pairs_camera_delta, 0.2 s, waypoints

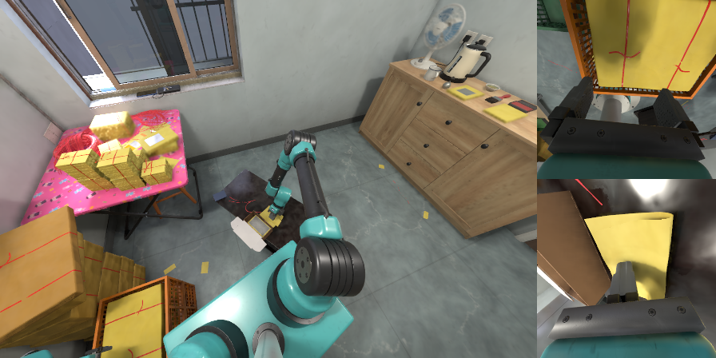R 23 241 1132, -35 81 48, 59 -21 78, 0. L -579 658 616, 0 59 81, -24 -78 57, 94. Camera 1492, 0 -59 -81

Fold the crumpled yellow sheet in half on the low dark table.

R: position x=-6 y=+3 z=-5 rotation rx=-0.5 ry=-0.8 rz=-0.2
